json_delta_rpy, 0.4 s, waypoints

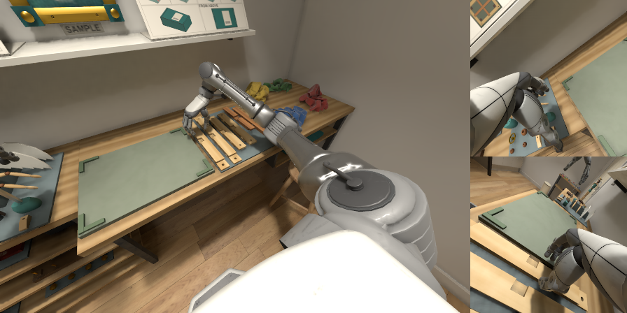R 696 -242 63, 0 0 -100, 1 100 0, 45, tips 14 20 134, 25 81 135, 6 82 135, -11 82 131. L 614 278 200, 0 0 -100, -100 0 0, 104, tips 9 10 133, 25 -112 135, 6 -113 135, -11 -113 131. Base. Head -34 46. Camera 122 -45 493, 57 -39 -72, -57 -82 0

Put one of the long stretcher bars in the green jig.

{"right": {"position": {"x": 4.1, "y": -1.9, "z": -34.9}, "rotation": {"roll": 0.0, "pitch": 0.1, "yaw": 0.0}, "thumb": {"thumb_x": -0.1, "thumb_y": 0.3, "thumb_z": 0.0}, "index": {"index_x": 0.0, "index_y": 0.2, "index_z": 0.0}, "middle": {"middle_x": 0.0, "middle_y": -0.2, "middle_z": 0.1}, "ring": {"ring_x": 0.0, "ring_y": -0.5, "ring_z": 0.0}}, "left": {"position": {"x": 0.3, "y": 0.2, "z": -0.2}}, "base": {"forward": 0.0, "left": 0.1, "turn_left": 0.0}, "head": {"pan": 0.1, "tilt": 0.0}}
